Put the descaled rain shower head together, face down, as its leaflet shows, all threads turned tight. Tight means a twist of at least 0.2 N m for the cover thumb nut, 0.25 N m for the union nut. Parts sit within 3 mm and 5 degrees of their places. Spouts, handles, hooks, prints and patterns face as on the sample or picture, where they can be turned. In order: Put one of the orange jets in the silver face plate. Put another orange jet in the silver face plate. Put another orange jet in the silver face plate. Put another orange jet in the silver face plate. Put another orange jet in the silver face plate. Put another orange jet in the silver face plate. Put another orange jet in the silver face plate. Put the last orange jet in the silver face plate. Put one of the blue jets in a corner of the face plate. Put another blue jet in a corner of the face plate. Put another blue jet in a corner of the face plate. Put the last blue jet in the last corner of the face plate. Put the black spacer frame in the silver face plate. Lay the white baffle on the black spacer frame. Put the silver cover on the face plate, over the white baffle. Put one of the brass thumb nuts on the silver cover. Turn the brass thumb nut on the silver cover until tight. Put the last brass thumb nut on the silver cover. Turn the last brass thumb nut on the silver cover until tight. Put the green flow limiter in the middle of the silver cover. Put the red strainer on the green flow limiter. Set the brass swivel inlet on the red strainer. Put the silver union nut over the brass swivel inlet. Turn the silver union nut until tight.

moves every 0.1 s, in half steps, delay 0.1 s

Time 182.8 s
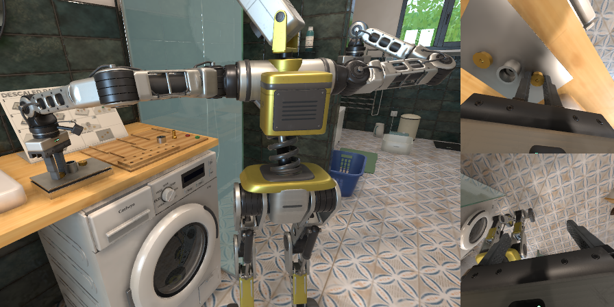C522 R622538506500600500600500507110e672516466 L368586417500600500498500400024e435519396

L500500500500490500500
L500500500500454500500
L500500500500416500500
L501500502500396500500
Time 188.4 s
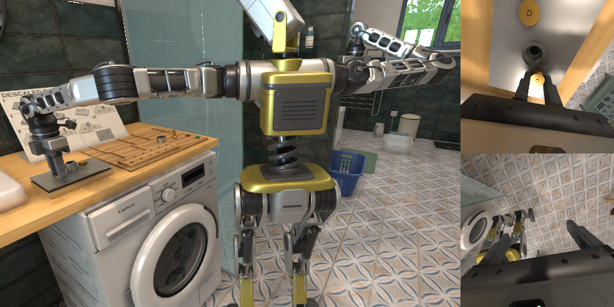C522 R622538505500600500600500507110e672516466 L368586417500600500582500443025e435517396

L501500502500610500500
L501500502500610500500
L501500502500604500500
L501500502500566500500
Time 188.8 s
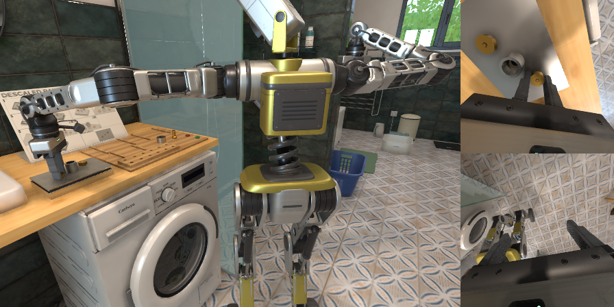C522 R622538505500600500600500507110e672516466 L368586417500600500508500400025e435519396

L501500502500526500500
hold
hold
L501500502500498500510
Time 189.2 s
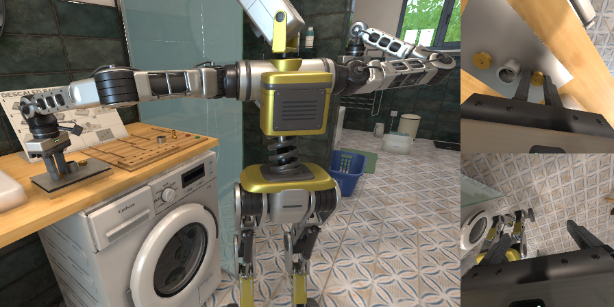C522 R622538505500600500600500507110e672516466 L368586417500600500496500400025e435519396

L501500502500490500500
L500500500500452500500
L499500498500414500500
L499500498500394500500
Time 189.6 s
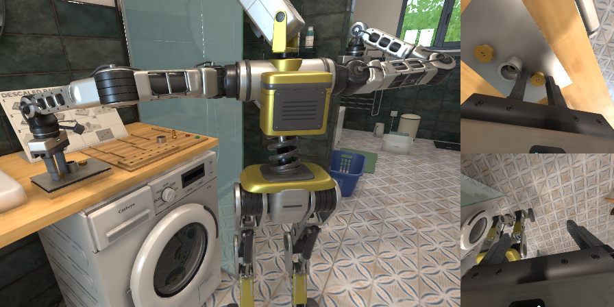C522 R622538506500600500600500507110e672516466 L368586418500600500520500402035e435519396

L500500500500390500500
L500500500500388500500
L500500500500388500500
L500500500500388500500
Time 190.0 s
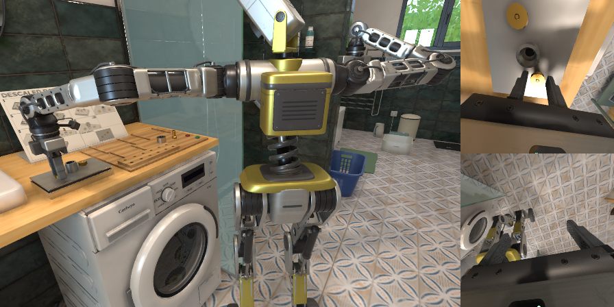C522 R622538506500600500600500507110e672516466 L368586418500600500584500446035e435517396

L501500502500388500500
L501500502500388500500
L500500500500388500500
L502500499500388500500
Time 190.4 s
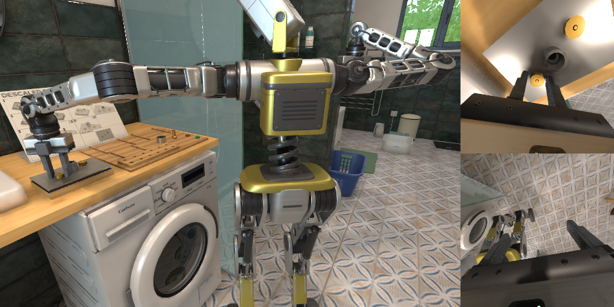C522 R622538506500600500600500507110e672516466 L368586418500600500594500535035e435515396

L500500500500388500500e496482506
L500500500500388500500
L500500500500388500500
L500500500502388499500
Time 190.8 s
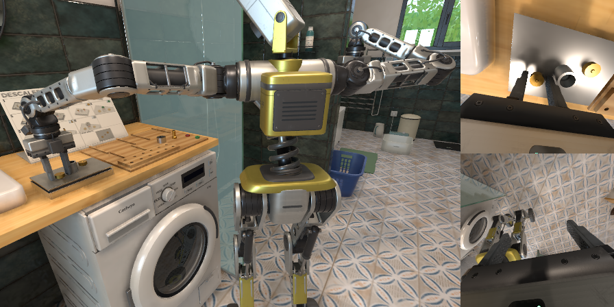C522 R622538506500600500600500507110e672517466 L368587418500600500547500588035e434513397

L500500500502388499500
L500500500500388500500
L500500500500388500500
L500500500500388500500
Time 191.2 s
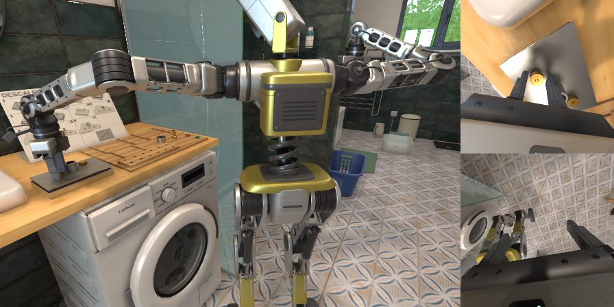C522 R622538506500600500600500507110e672516466 L368586418500600500468500595035e434510398

L499500498500388500500
L500500500500390500500
L500500500500390500500
L500500500500388500500
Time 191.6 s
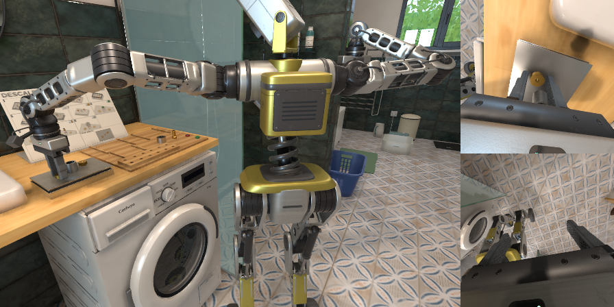C522 R622538506500600500600500507110e672516466 L368587418500600500405500532035e433506400

L500500500500388500500
L500500500500388500500
L500500500500388500500
L500498500500388500500
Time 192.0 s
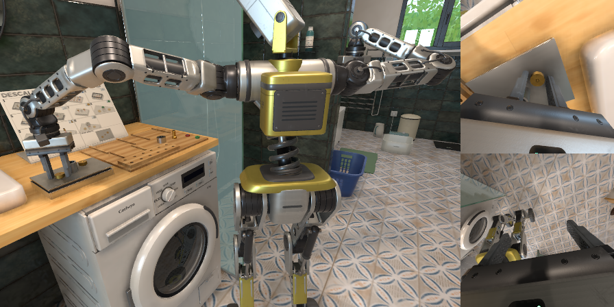C522 R622538506500600500600500507110e672516466 L368587418500600500412500452035e432502403

L500498500500396500500
L500500500500434500500
hold
L500500500500496500500
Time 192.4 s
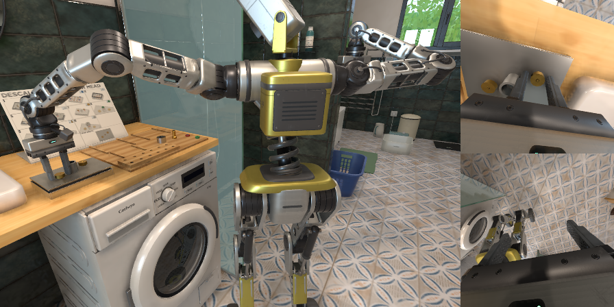C522 R622538506500600500600500507110e672516466 L368586418500600500446500416035e431500405

hold
hold
L500500500500500500465
hold
hold
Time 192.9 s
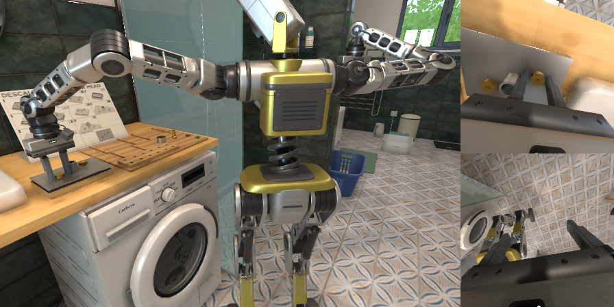C522 R622538506500600500600500507110e672516466 L368586418500600500447500415024e431500405

hold
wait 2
L500500500500508500500
L500500500500544500500
L500500500500584500500
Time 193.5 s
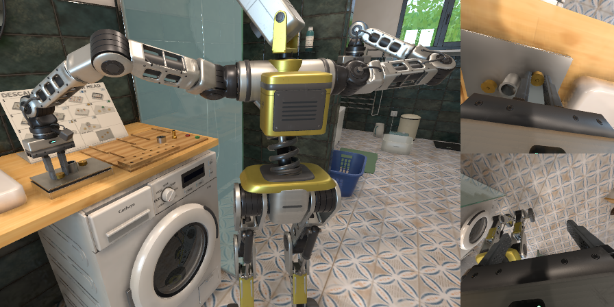C522 R622538506500600500600500507110e672516466 L368586418500600500436500423024e431500404

L500500500500604500500
L500500500500606500500
L500500500500606500500
L500500500500608500500
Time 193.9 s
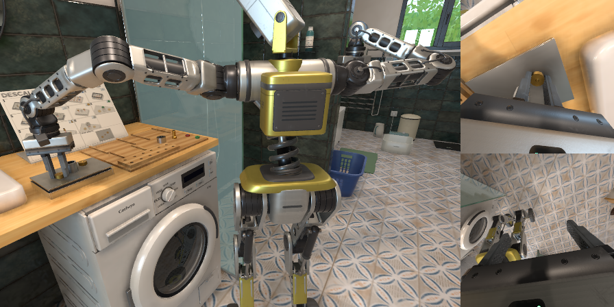C522 R622538506500600500600500507110e672516466 L368586418500600500401500489024e433504401

L500500500500608500500
L500500500500608500500
L500500500500608500500
L500500500500608500500
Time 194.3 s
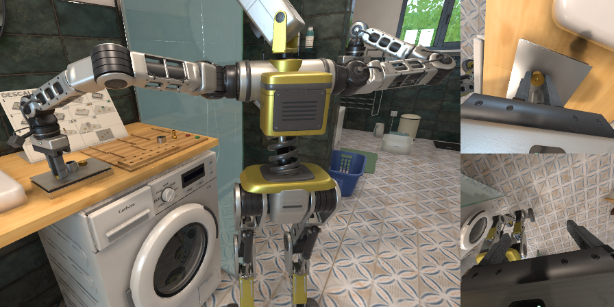C522 R622538506500600500600500507110e672516466 L368586418500600500417500555024e433507400

L500500500500606500500
L500500500500606500500
L500500500500608500500
L500500500500608500500
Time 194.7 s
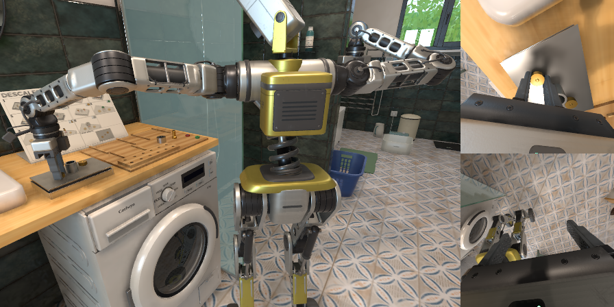C522 R622538506500600500600500507110e672516466 L368586418500600500480500598024e434510398

L500500500500608500500
L500500500500608500500
L500500500500608500500
L500500500500608500500
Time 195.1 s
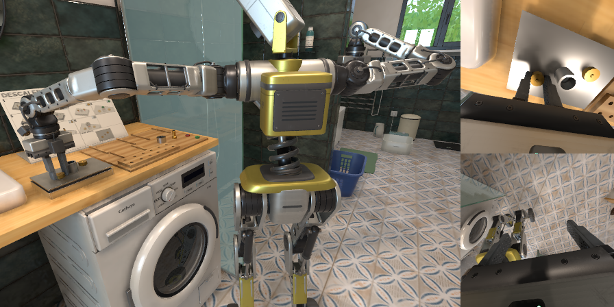C522 R622538506500600500600500507110e672516466 L368586417500600500556500583024e435513397

L500500500500606500500
L500500500500606500500
L501500502500608500500
L501500502500608500500
